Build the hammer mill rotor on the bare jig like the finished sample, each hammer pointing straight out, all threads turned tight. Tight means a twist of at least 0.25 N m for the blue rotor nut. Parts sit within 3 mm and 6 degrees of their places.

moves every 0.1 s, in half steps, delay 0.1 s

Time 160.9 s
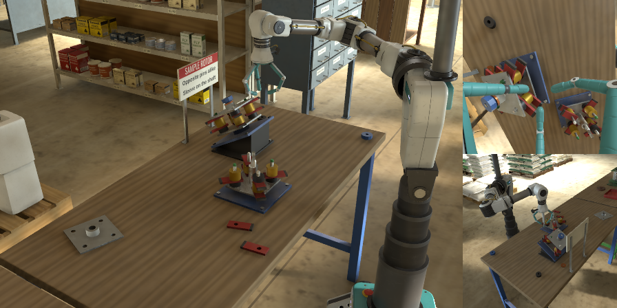C528 R529692719500600497517497402047t500470668i525515667m474515667e617635743

R517528666504530500500
R516534664504528500500
R516546660503526501500
R516558656503526501500
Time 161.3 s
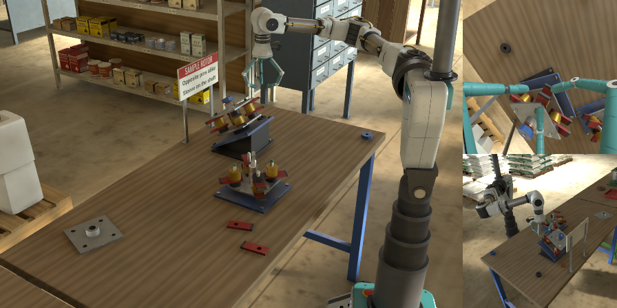C528 R531696746500600498501498400047t500470668i525515667m474515667e622637744

R517576648503524501500
R514590639503522501500
R512610622504518500500e469528491
R512624604504516500500e459532490
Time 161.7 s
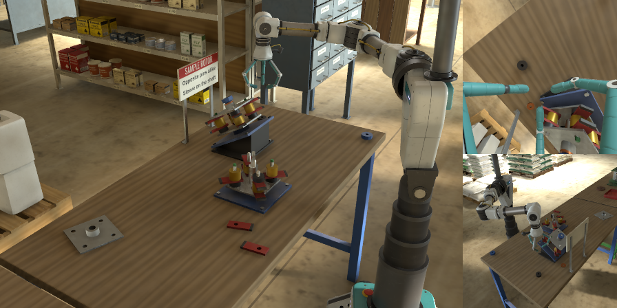C528 R533707770500600498488498401047t500470668i525515667m474515667e621640744

R510636578504512500500
R509638554503510501500
R507618532
R505590515503504501500
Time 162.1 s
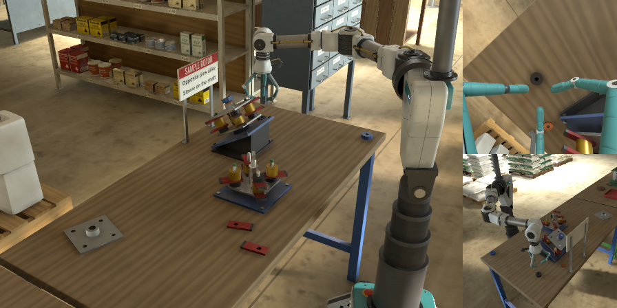C528 R534728785500600499480499402047t500470668i525515667m474515667e616646743

R504558504
R503536496
hold
R501506497
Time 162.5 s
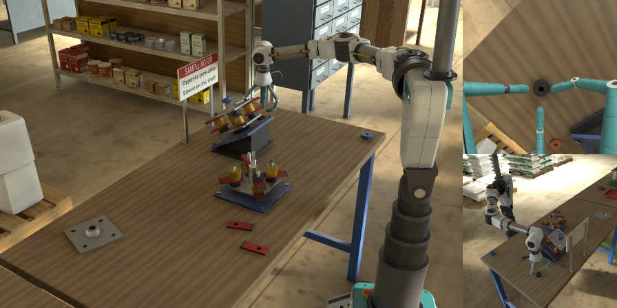C528 R534741787500600499478499402047t500470668i525515667m474515667e614650741

R501500497
hold
hold
hold
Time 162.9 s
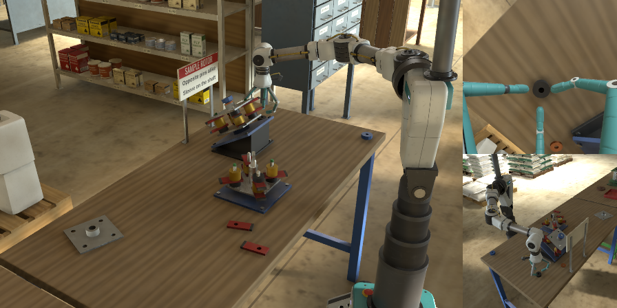C528 R534742787500600500478500402047t500470668i525515667m474515667e613651741

hold
hold
R503494496
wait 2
R503516492
R504538489
R504552489
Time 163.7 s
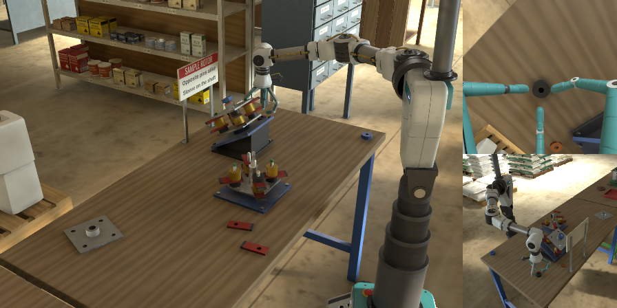C528 R534743787500600500478500402047t500470668i525515667m474515667e613651741

R504550494
R503534496
hold
hold
